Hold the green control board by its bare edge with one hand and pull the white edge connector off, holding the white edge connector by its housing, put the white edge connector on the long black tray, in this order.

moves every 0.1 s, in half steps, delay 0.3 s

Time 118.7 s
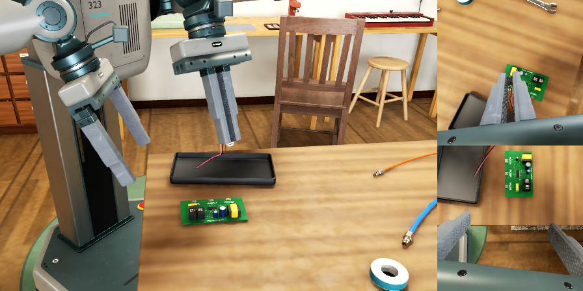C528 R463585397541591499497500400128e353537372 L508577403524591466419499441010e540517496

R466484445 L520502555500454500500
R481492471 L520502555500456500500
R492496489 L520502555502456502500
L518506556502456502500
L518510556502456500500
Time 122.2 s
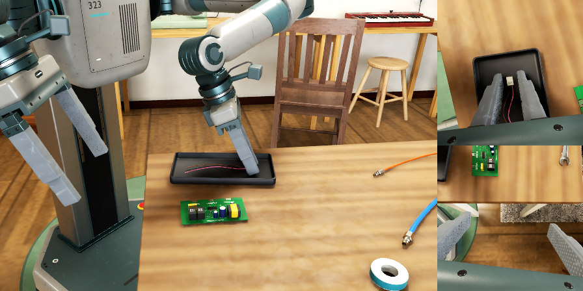C528 R452579378541591499497500400128e341536377 L521610433541591499496500400025e546530499

L490468502498500500508
L484440503
L476416504500500500505
L474400503
L472398503
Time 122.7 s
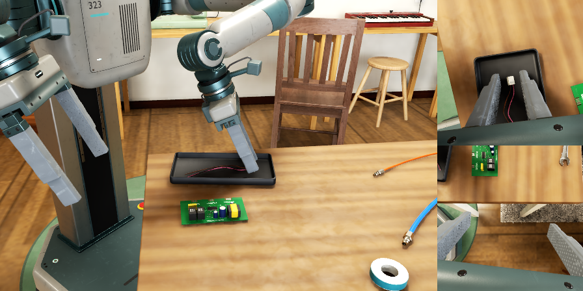C528 R452579378541591499497500400128e341536377 L520605433541591498496500400033e545527499

L476412504
L483434505e484440501
L490460504e488454502
L496482503500498500503e490468500
Le496490499
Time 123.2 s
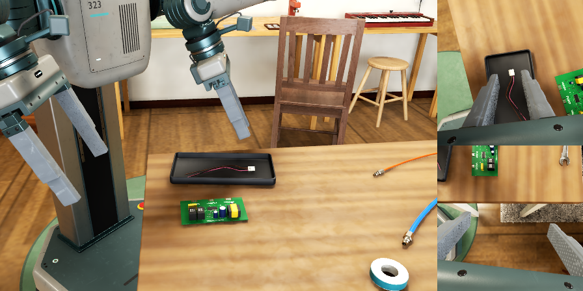C528 R452579378541591499497500400128e341536377 L515585434540591498496500400038e542514499

hold
hold
hold
hold
hold
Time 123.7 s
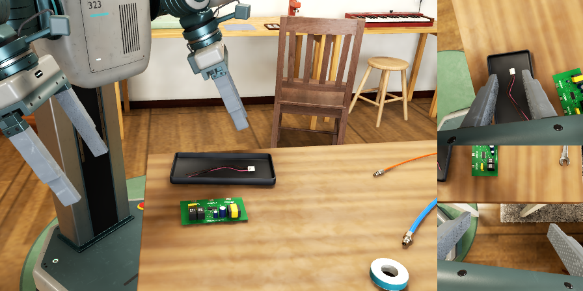C528 R452579378541591499497500400128e341536377 L514583434540591499497500400041e541511499

hold
hold
hold
hold
hold
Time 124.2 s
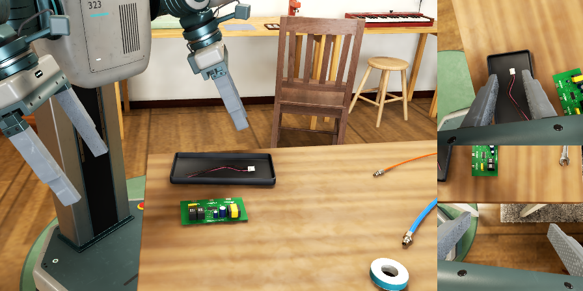C528 R452579378541591499497500400128e341536377 L514583434540591499497500400041e541511499

hold
hold
hold
hold
hold
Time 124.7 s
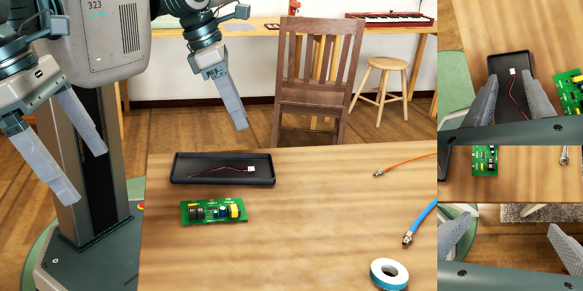C528 R452579378541591499497500400128e341536377 L514583434540591499497500400041e541511499

hold
hold
hold
hold
hold
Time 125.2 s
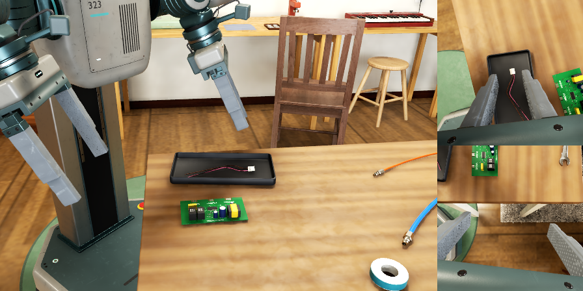C528 R452579378541591499497500400128e341536377 L514583434540591499497500400041e541511499

hold
hold
hold
hold
hold
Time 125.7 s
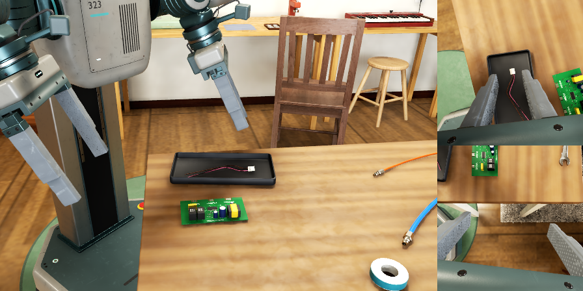C528 R452579378541591499497500400128e341536377 L514583434540591499497500400041e541511499

done
